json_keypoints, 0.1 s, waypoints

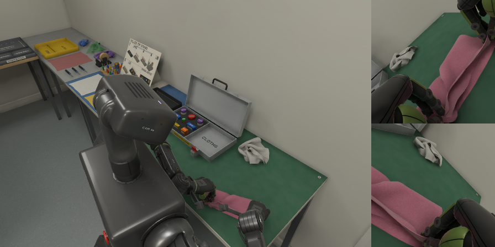R 430 -74 29, 12 6 -99, 87 48 14, 0, tips 18 45 124, 27 51 126, 5 38 120, -10 43 56, -22 42 51. L 337 93 27, 15 1 -99, -99 -4 -15, 0, tips 17 -42 123, 26 -53 125, 7 -51 124, -10 -43 56, -22 -42 51. Base. Camera -51 -407 937, 39 68 -62, 86 -52 -2
{"right": {"points": [415.4, -81.6, 147.6, 421.0, -78.7, 27.3, 438.4, -69.2, 30.1], "thumb": [17.6, 44.7, 124.0], "index": [26.7, 50.8, 125.8], "middle": [5.1, 38.4, 120.4], "ring": [-9.8, 42.6, 55.7], "little": [-21.8, 41.7, 50.9]}, "left": {"points": [319.7, 91.3, 145.4, 327.4, 92.3, 25.2, 347.2, 93.1, 28.2], "thumb": [17.2, -41.9, 122.9], "index": [26.2, -52.7, 125.2], "middle": [6.6, -50.8, 124.2], "ring": [-9.7, -42.9, 56.2], "little": [-21.8, -41.9, 51.0]}, "base": [0.0, 0.0, 0.000]}

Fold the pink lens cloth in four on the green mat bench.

{"right": {"points": [415.1, -82.6, 146.3, 421.1, -80.2, 26.0, 439.2, -70.3, 28.9], "thumb": [19.2, 74.1, 107.8], "index": [17.9, 32.9, 117.6], "middle": [4.3, 33.1, 116.7], "ring": [-9.8, 41.1, 57.0], "little": [-20.8, 40.0, 52.7]}, "left": {"points": [319.3, 91.5, 144.5, 327.0, 92.6, 24.4, 346.8, 93.2, 27.3], "thumb": [18.6, -67.7, 109.9], "index": [19.9, -38.4, 118.6], "middle": [4.8, -39.0, 117.4], "ring": [-9.9, -42.2, 57.0], "little": [-21.2, -40.5, 52.5]}}
